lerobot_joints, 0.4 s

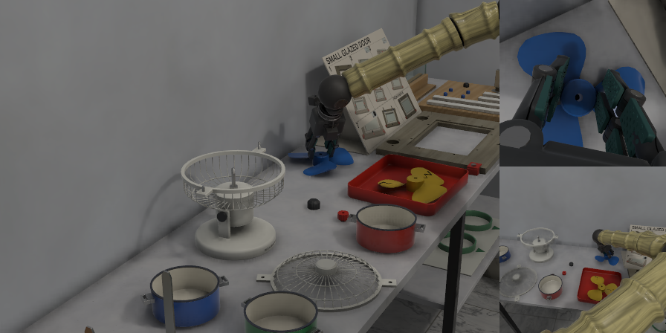R joints 125 64 32 94 -112 -62 -85, 777 -672 46, 28 -46 -84, -85 -52 0, 42. Torso joints 580. Camera 294 1286 822, 31 -87 -38, -95 -32 -2
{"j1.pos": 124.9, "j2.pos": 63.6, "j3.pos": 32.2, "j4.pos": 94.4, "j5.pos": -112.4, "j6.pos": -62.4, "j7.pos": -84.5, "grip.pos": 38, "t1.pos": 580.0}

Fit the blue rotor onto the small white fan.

{"j1.pos": 127.4, "j2.pos": 64.1, "j3.pos": 32.6, "j4.pos": 94.7, "j5.pos": -111.0, "j6.pos": -64.8, "j7.pos": -86.2, "grip.pos": 29, "t1.pos": 579.3}
